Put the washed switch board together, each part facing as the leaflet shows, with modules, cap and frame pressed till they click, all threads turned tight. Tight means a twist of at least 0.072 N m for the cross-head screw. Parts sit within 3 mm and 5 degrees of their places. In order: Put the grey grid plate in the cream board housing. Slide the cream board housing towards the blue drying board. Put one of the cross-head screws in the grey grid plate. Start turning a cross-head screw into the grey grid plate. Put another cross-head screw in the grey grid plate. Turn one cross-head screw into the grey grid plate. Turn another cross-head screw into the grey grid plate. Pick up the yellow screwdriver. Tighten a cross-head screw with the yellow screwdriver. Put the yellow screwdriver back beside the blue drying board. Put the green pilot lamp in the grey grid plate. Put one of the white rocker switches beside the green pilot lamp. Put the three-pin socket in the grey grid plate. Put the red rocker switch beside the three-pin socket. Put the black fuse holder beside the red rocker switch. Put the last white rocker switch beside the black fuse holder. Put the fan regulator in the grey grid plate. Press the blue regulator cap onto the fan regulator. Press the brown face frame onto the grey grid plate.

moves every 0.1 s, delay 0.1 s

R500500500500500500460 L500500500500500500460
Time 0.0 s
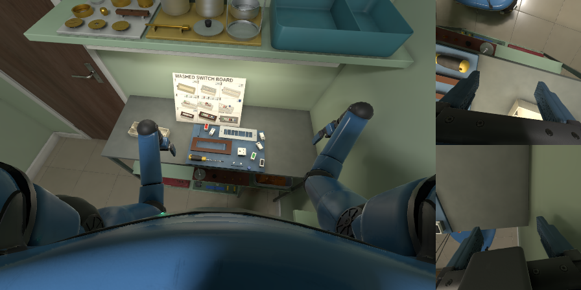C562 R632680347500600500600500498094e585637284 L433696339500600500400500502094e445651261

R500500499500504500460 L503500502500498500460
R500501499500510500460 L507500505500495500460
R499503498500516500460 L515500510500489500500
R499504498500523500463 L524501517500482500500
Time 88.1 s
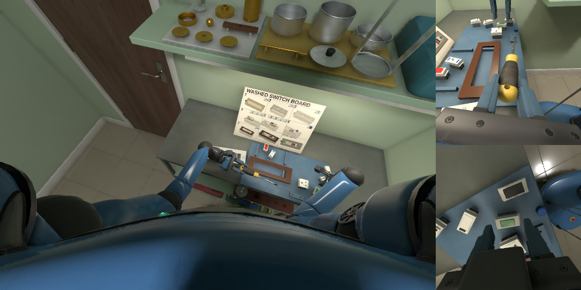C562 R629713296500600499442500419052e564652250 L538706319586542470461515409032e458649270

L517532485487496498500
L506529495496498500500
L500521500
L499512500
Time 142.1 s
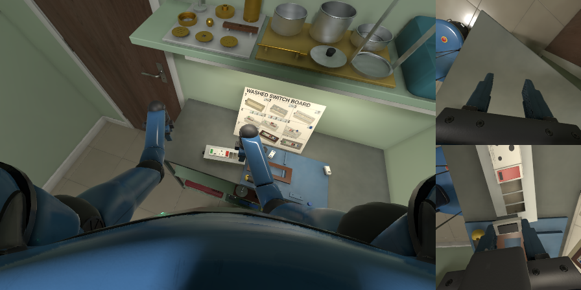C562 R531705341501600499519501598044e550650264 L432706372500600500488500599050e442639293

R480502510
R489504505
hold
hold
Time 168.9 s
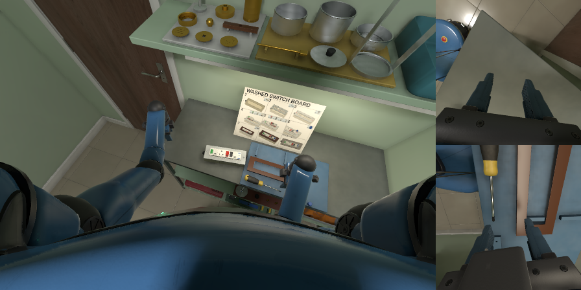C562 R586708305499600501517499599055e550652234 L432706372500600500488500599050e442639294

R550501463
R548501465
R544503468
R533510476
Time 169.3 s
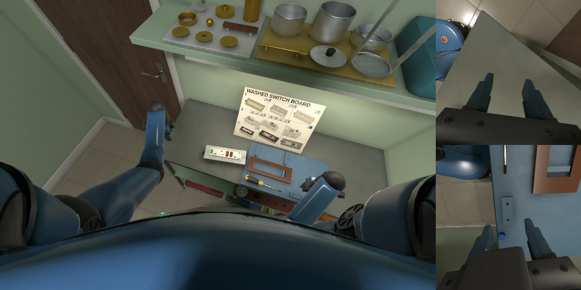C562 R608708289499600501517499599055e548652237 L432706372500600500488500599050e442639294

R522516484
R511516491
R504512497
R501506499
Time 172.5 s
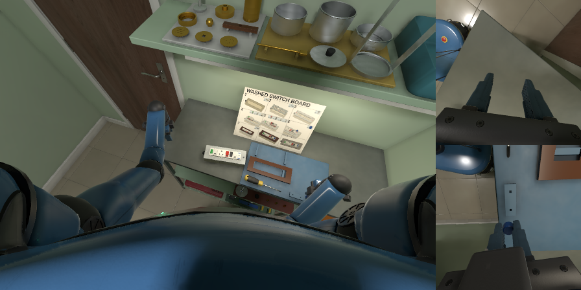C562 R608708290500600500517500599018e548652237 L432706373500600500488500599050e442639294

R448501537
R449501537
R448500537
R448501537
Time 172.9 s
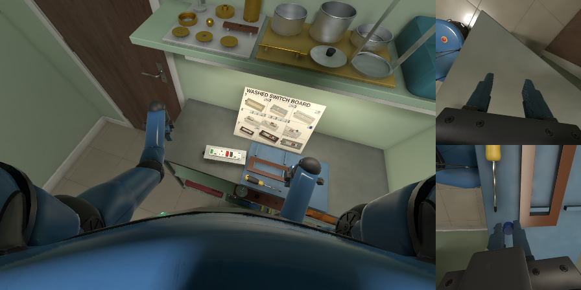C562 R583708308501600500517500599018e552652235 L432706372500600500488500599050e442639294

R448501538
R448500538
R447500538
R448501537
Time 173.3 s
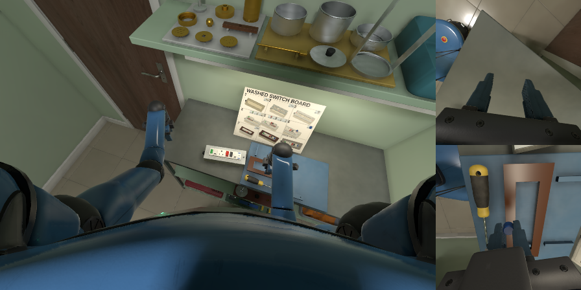C562 R563708322501600500517500599018e555652243 L432706372500600500488500599050e442639294

R451500535
R455500532
R463500526
R471500521
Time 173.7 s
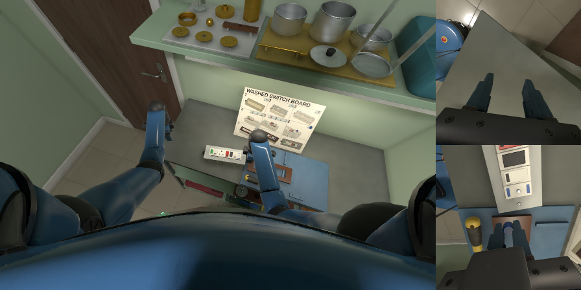C562 R541708337500600500517500599018e553651259 L432706372500600500488500599050e442639293

R480499515
R487499509
R493500504
R498500501
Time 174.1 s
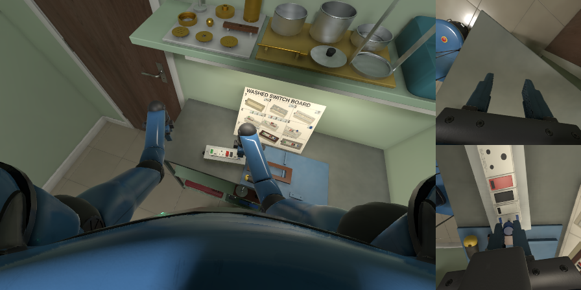C562 R532708344500600500517500599018e550649266 L432706372500600500488500599050e442639293

hold
hold
R500503500
R499506501
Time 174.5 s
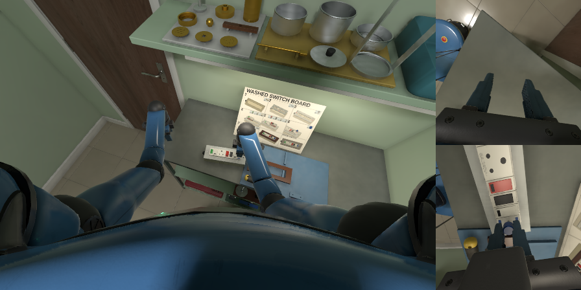C562 R531709345500600500517500599018e550649267 L432706372500600500488500599050e442639294

R499506501
R500505500
R500504500
R500503499
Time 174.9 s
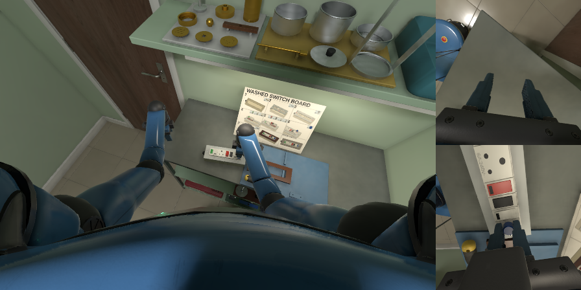C562 R531711345500600500517500599018e550649267 L432706372500600500488500599050e442639294

hold
R500503500
R500503500
hold
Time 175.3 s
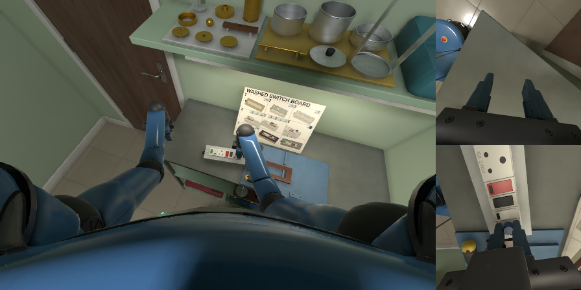C562 R531712345500600500517500599018e550649268 L432706373500600500488500599050e442639294

R500500500
R500501500
R500503500
R500504500
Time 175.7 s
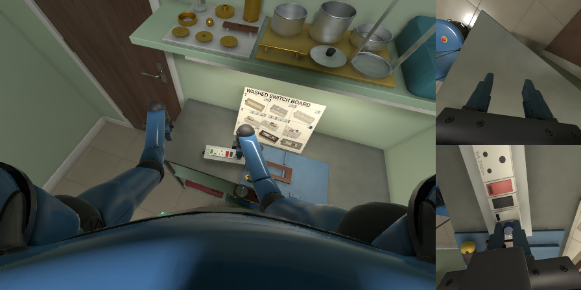C562 R531712345500600500517500599018e550649267 L432706373500600500488500599050e442639294

R500506500
R500507500
hold
R500504500
R500501500
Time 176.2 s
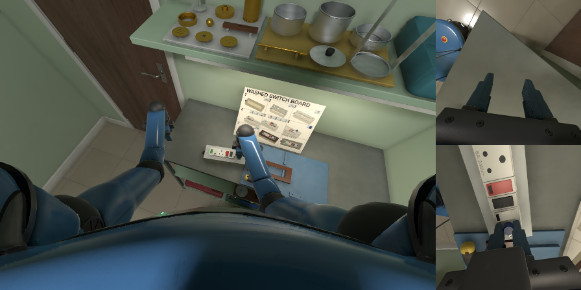C562 R531713346500600500517500599018e550649269 L432706373500600500488500599050e442639294

hold
hold
hold
R500500500
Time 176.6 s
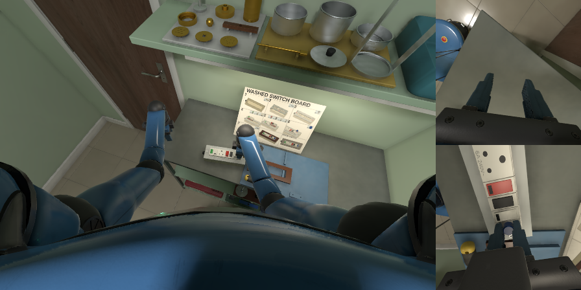C562 R531713345500600500517500599018e550649267 L432706372500600500488500599050e442639294

hold
hold
hold
hold
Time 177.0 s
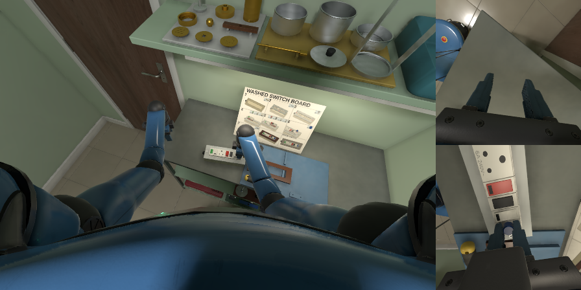C562 R531713345500600500517500599018e550649267 L432706372500600500488500599050e442639294

hold
hold
hold
R500500500500500500511
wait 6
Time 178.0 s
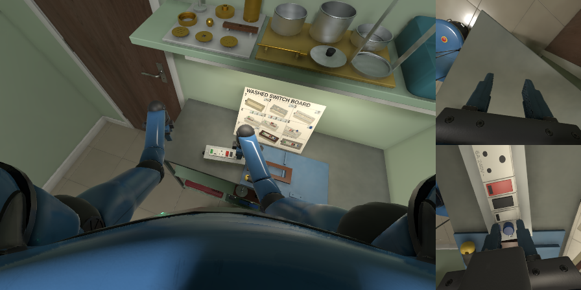C562 R531713345500600500517500599029e550649267 L432706372500600500488500599050e442639293

hold
R500494500500500500540
R502488499500500500540
R511485495500501500540
R524485490499503500537
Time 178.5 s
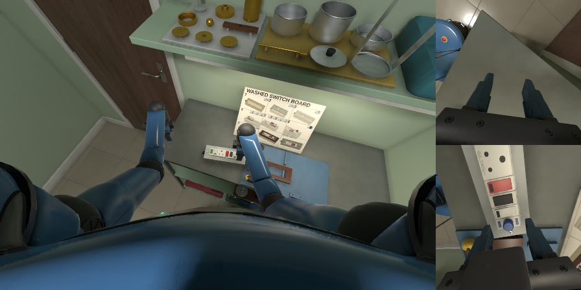C562 R532709345500600500517500599064e550649267 L432706372500600500488500599050e442639293

R538490485499504500500
R549496481499504500500
R554500478499504500500
R554501478499505500500
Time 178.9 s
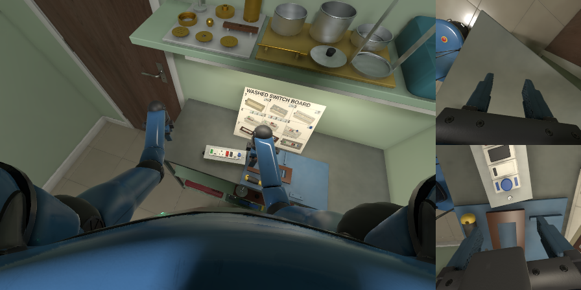C562 R550706338499600499523501597094e554651260 L432706372500600500488500599050e442639294

R554501479499505500500
R552502480500505500500
R545509482500504500500
R536518486499503499500
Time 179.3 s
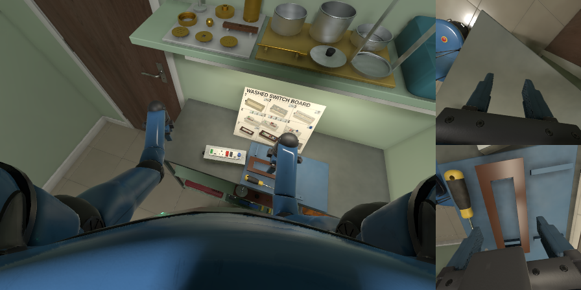C562 R573707329498600499530502595094e557652252 L432706372500600500488500599050e442639294

R522524492499502499500
R508525497
R501519500
R500512500
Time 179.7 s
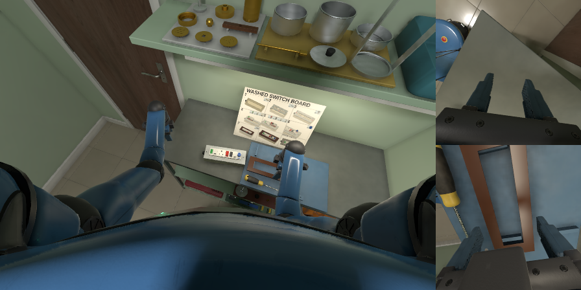C562 R581717325498600498532503595094e558652251 L432706372500600500488500599050e442639294

R500505500
R500501500
hold
hold
R500503498503500499500
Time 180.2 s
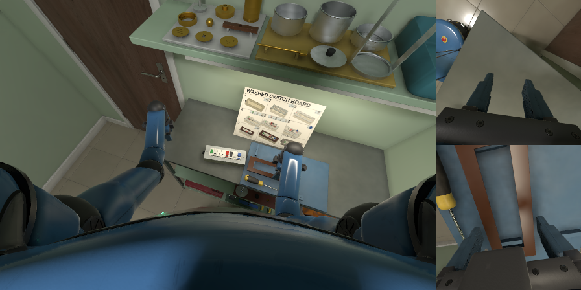C562 R581719326498600498532503595094e558652251 L432706372500600500488500599050e442639294

R499506497506500498500
R499507497507500498500
R499506498506500498500
R500504499
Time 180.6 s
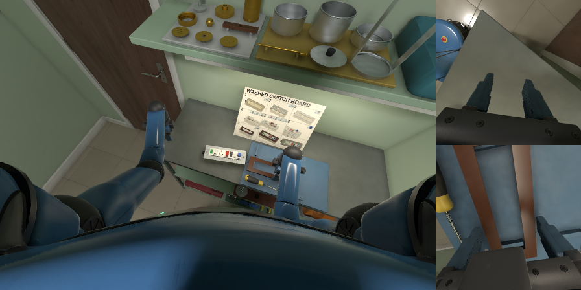C562 R581721325500600505532495595094e556652246 L432706372500600500488500599050e442639293

R501502501
R501502503
R501501504
hold
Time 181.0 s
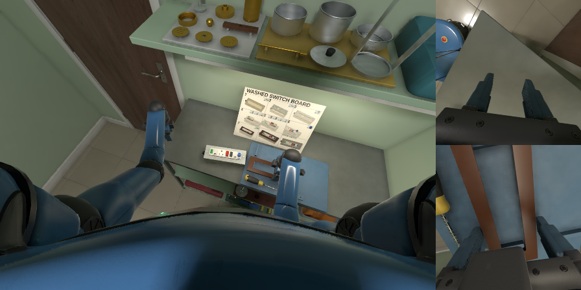C562 R581723325502600508532492594094e556652245 L432706372500600500488500599050e442639294

R500500501499500501500
R500502501496500501500
R501503501495500502500
R501504501495500502500
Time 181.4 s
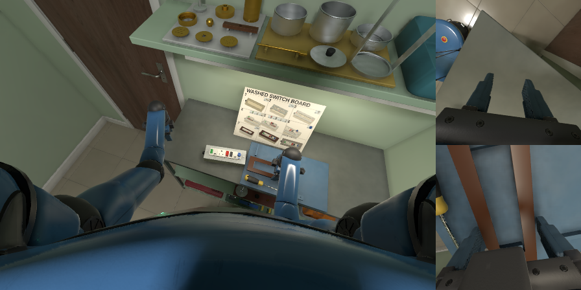C562 R581723326501600504532496595094e557652248 L432706373500600500488500599050e442639294

R500503501496500501500
R500501501498500500500
hold
hold
